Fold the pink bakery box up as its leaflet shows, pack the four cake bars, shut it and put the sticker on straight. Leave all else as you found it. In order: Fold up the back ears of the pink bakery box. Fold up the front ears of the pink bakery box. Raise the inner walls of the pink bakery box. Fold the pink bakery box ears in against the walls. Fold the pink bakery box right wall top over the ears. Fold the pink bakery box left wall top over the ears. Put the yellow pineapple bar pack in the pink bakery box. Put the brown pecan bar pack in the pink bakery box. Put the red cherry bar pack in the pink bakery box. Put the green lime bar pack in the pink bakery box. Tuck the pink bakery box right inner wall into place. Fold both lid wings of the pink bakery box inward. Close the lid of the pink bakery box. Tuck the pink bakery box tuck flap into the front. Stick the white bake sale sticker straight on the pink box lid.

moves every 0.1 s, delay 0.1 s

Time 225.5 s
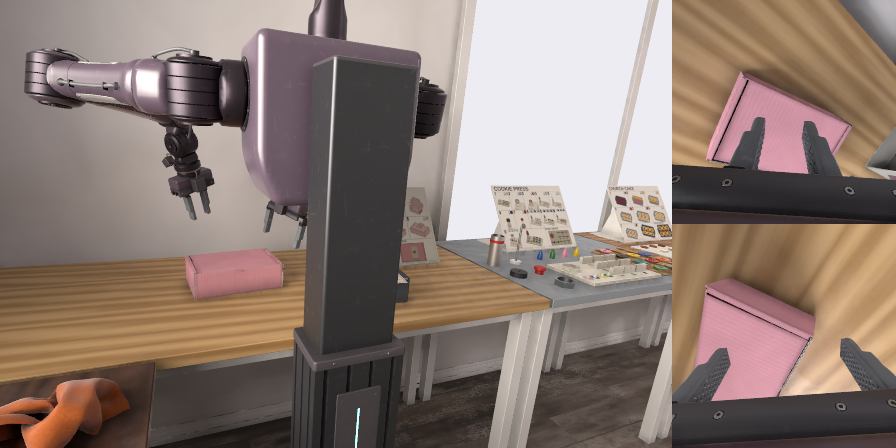C514 R469580528476596512585527455110e551473537 L407564524509596526555473579037e369483441

R549495515516477509500e578500481 L521488484499480502500
R545495514514480509500e581508470 L519490485499482502500
R541496514512481509500e579514460 L517491487498484502500e508488517
R535496513510483509500e571521452 L515491489498485502500e509482519
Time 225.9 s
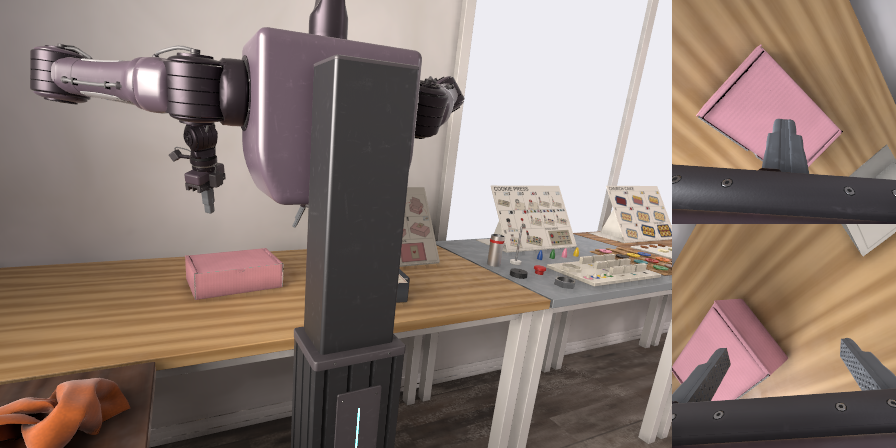C514 R491578535457587523589546493110e588475524 L416560518498597526530476592000e371479446

R533496512510484510500e563529444 L513492489498486502500e510481518
R532497510509485510500e551532441 L512493489499487501500e511481516
R530496510508486509500e535528447 L512493489499487501500e511480515
R523497508506489507500e520517464 L508495491499490501500e510484513
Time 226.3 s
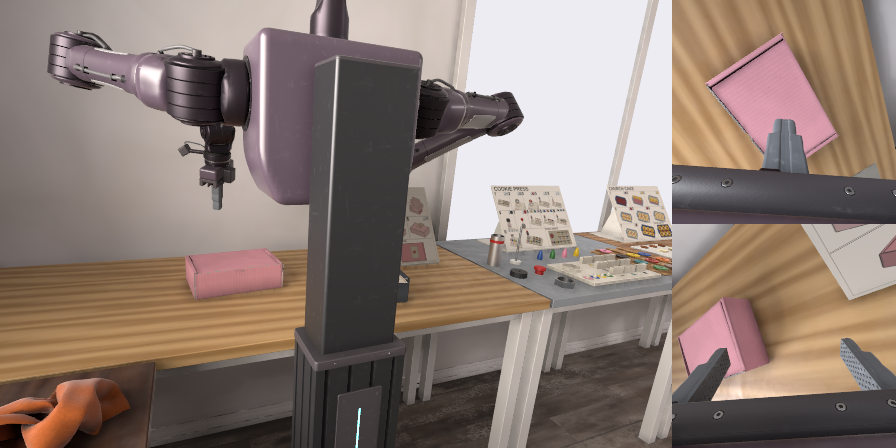C514 R505576541439576522579558521110e611488498 L422556513490597523511478597000e375470452

R511499503503495503500e506505486 L503498495
L499500498499499500500
hold
hold
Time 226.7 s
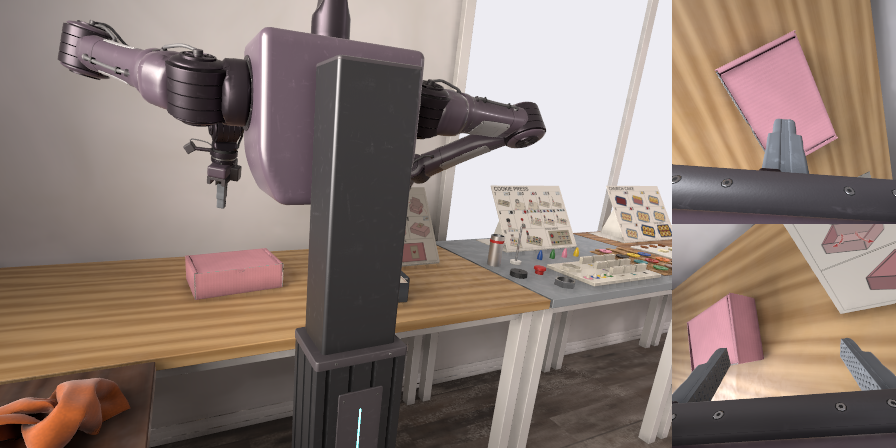C514 R509576543434572520574560529110e613490494 L423555512488597521504480598000e376468454

R501499498
hold
L501499498
L501499498
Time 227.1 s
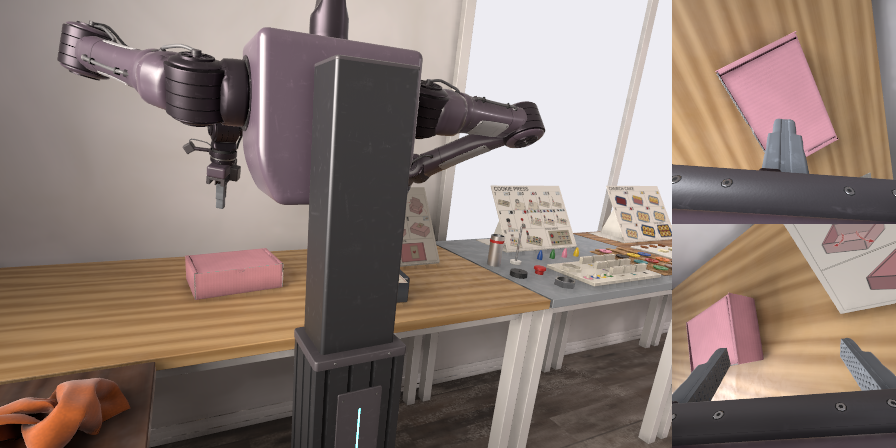C514 R510576543434572521574560529110e613490494 L424555512488597521504480598000e376468454

hold
hold
hold
hold
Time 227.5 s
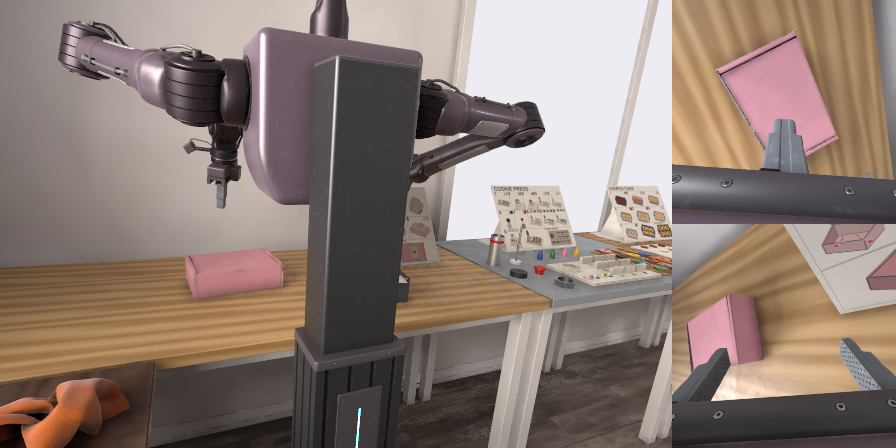C514 R510576543434572521574560529110e613490494 L424555512488597521504480598000e376468454

B494497496
B482493490
B468488482
B457484476
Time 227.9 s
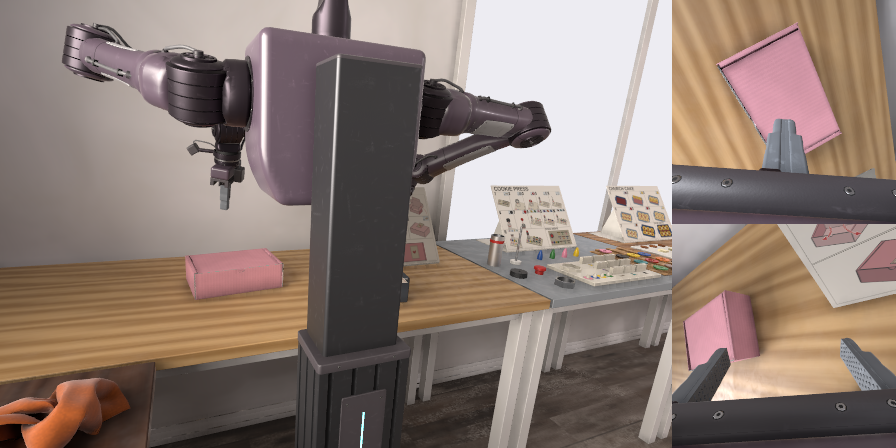C514 R517576537435573522576560527110e621490484 L431556509489597521507480598000e383468452

B449481472
B446480470
B447481470
B452482473
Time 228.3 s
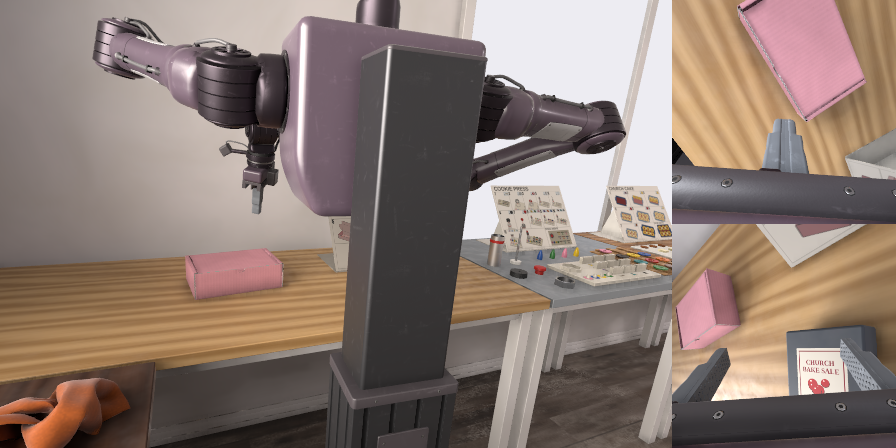C514 R546575515436572529577560520110e642490455 L457555494490597522516479596000e402468444

B461485478
B472490484
B485495491
hold
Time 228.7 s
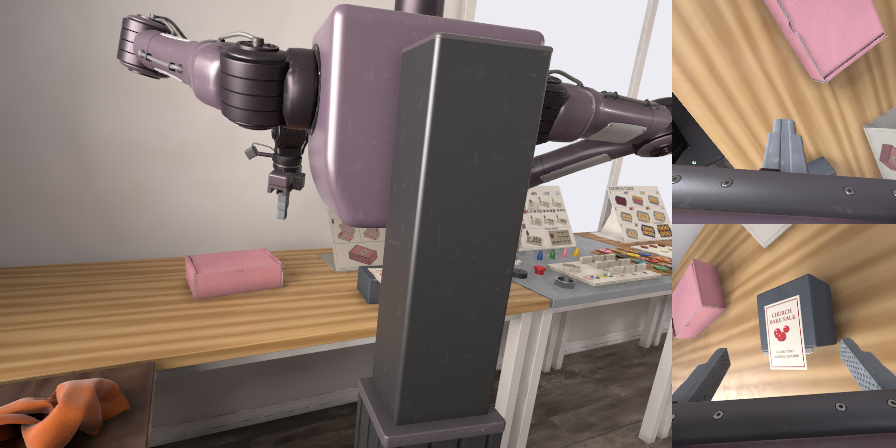C514 R560575502438572532578560516110e653489438 L470555486491597523521479596000e413468439

hold
hold
hold
hold
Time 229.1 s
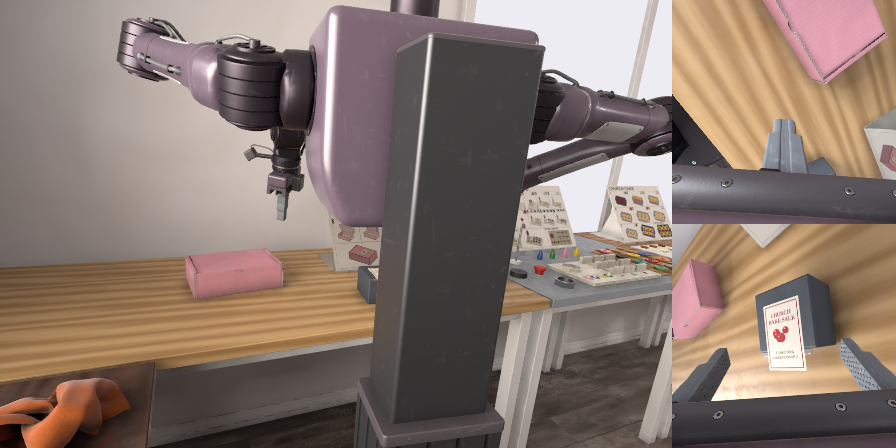C514 R559576504438572531578560515110e653490438 L469556488492597522521480596000e413468439

hold
hold
hold
hold
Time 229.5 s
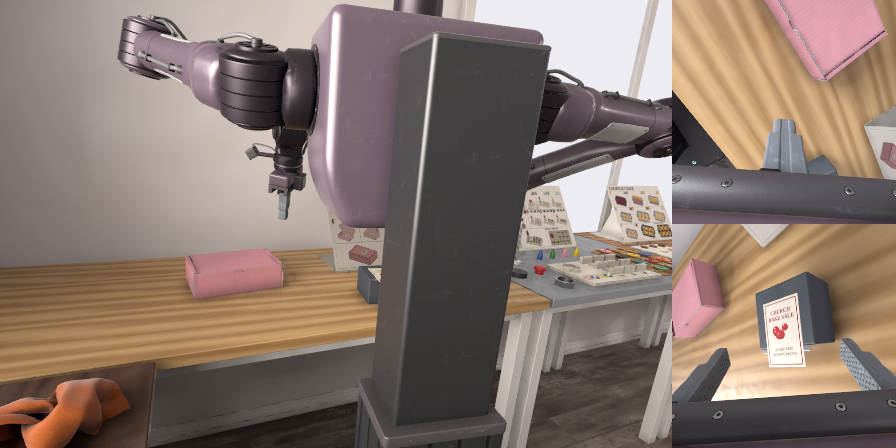C514 R559576503438572532578560516110e653490437 L470555487492597523521480596000e413468439

hold
R497504493497506507460
R495510487495512515460
R493515484494516521460
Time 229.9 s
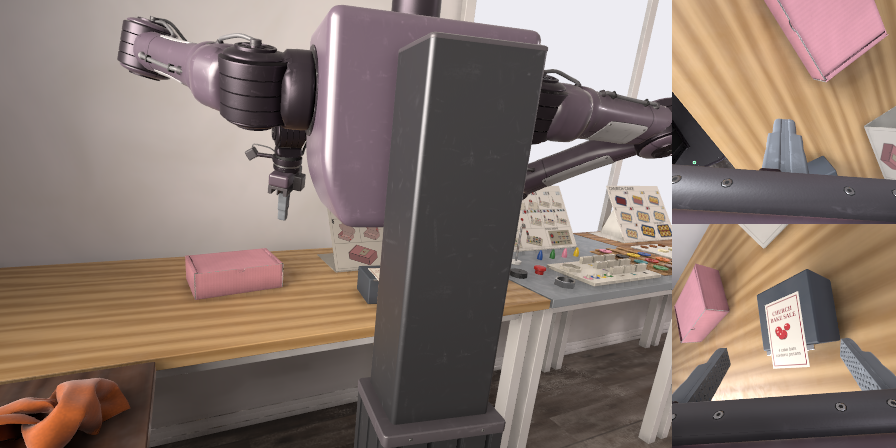C514 R558578501434566534572569506110e653490436 L470555487492597523521480596000e413468439

R491517483494518524500
R492516484496518523500
R493515485498517522460e486518536
R493515485500516521460e478534540
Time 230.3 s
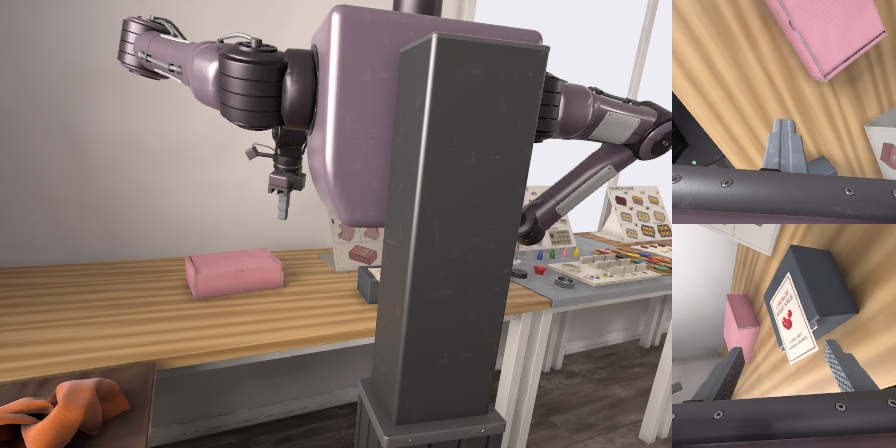C514 R555586494425544549543589484066e649494447 L470555487492597523521480596000e413468439

R492514485502516521464e472549536
R491514486503516521500e467560526
R488515493504512518500e469558512
R485515502505508513495e474548501
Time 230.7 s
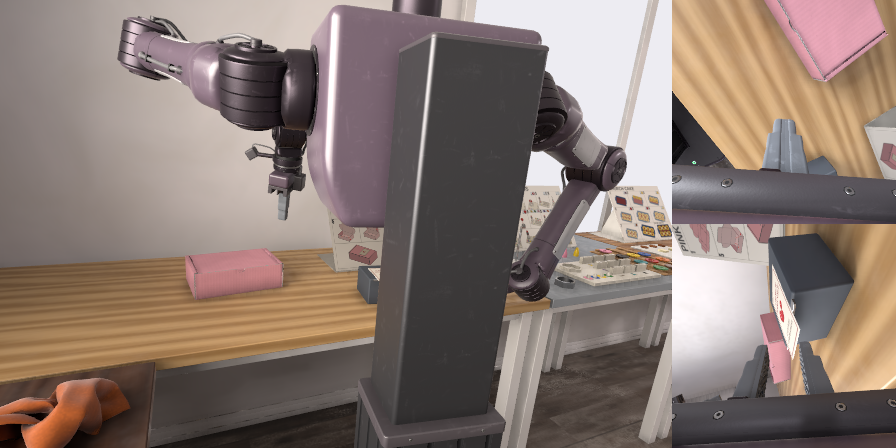C514 R551593489428520566510598481030e637516458 L470555487492597523521480596000e413468439

R484511510e483530497
R484506513501502502490e492513498
R487502512e497506498
R492501507500500499485e499502499
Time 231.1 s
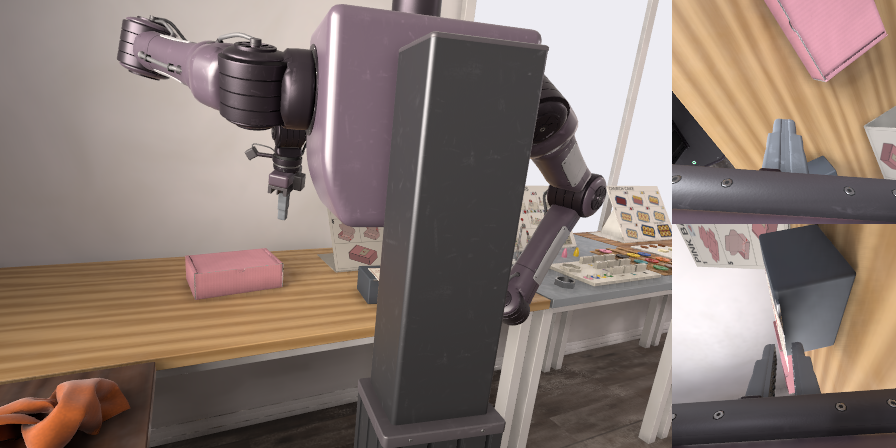C514 R545596494429514570503599484015e632525457 L469555487492597523521480596000e413468439

R497500503
hold
R499503500
hold
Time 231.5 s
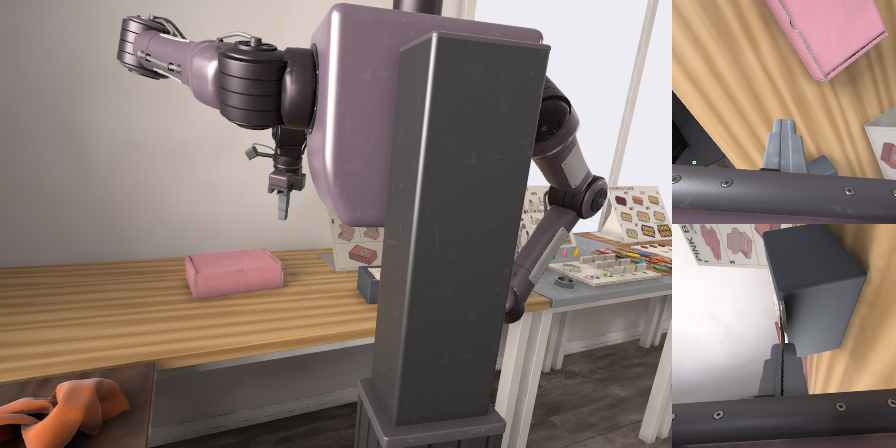C514 R544595495429513570503599485000e632525457 L470555487492597523521479596000e413468439

R499498500
R499492500e508493496
R499482500e513488493
R499477498e513485495
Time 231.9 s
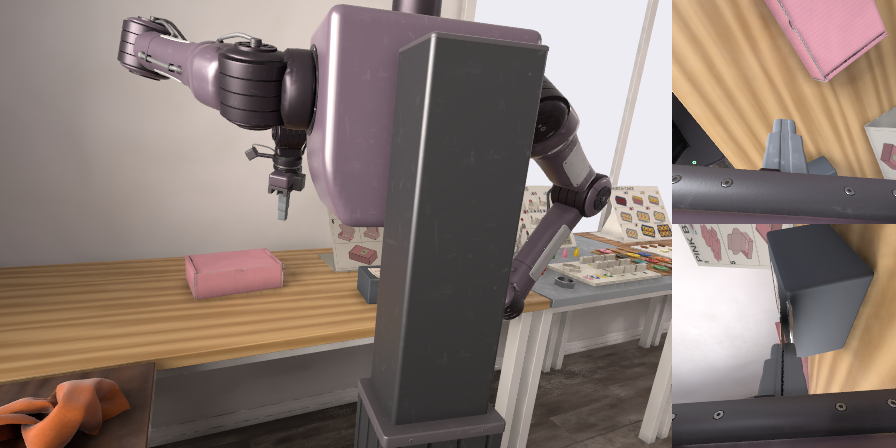C514 R544592496430514570504599484000e635522455 L469555487492597522521480596000e413468439

R500483498
hold
R500499499
hold
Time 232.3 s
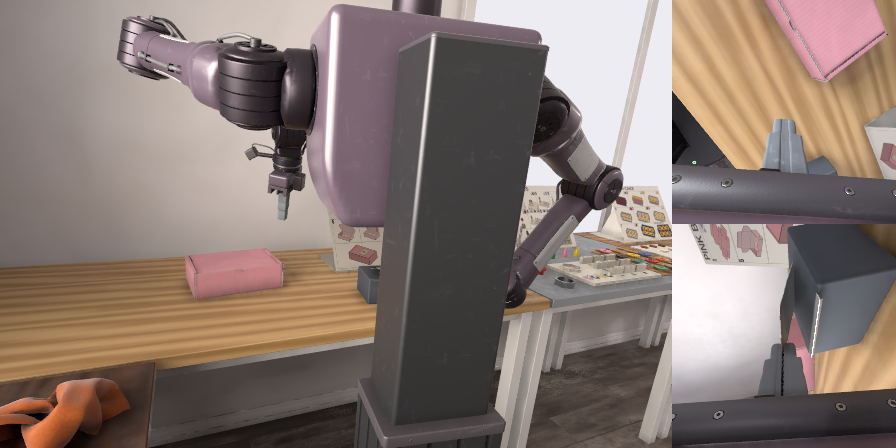C514 R544587495429514569504599484000e637520454 L469555487492597523521480596000e413468439

R499499499
hold
hold
R499499499
hold
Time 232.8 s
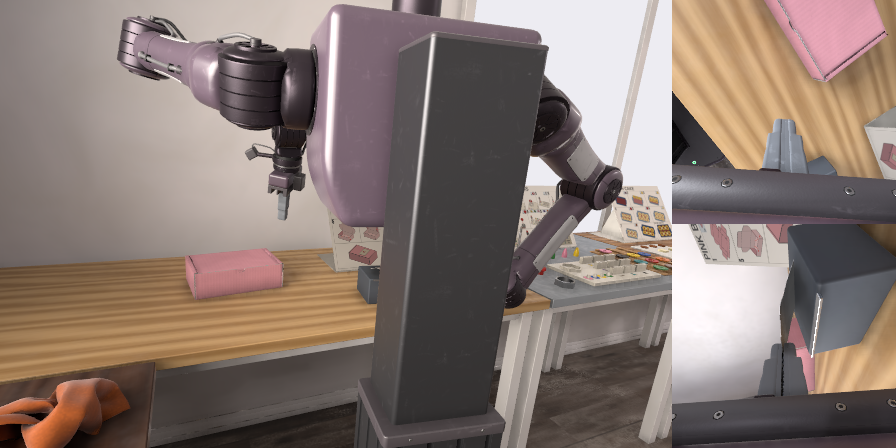C514 R543587495429514569504599484000e637520454 L470555487492597523521480596000e413468439

hold
R494487500500499500500 L486500506500499500500e496495493
R486477502500498500500 L471500514500497500500e493492487
R469480505500496500500 L459499521500495500500
R454487507500495500500 L453500524501495499500
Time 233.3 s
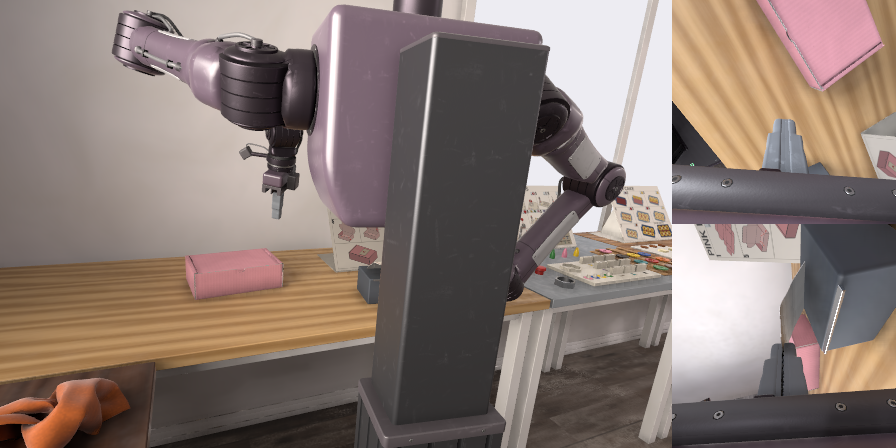C514 R541582496428514568504599484000e638517455 L464555490491597522519480596000e411466436

R448491509500495500500 L450501525501495499500
R448494509500495500500e474514522 L450500525500495500500
R448495508500495500500e470514523 L451499525500495500500
R449496508500496500500e468514520 L454499525501495500500
